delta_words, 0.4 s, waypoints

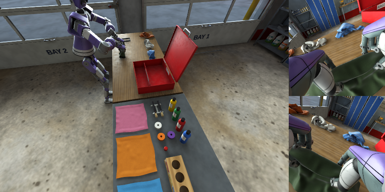R -289 813 1426, -4 98 21, 98 0 17, 11, tips 17 29 122, 17 65 124, 6 45 62, -10 43 55. L -309 813 1534, 4 98 -22, -98 1 -18, 13, tips 16 -27 123, 16 -65 124, 6 -45 62, -10 -43 55. Base. Camera 1734, -1 76 64, 100 2 0

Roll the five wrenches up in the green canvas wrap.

R right 4 up 32 near 23 close 11t501510497i501490497m500500501r500500500 L right 4 up 32 near 23 tipaway 0 close 13t501487496i501511497m500500500r500501501 B500500500
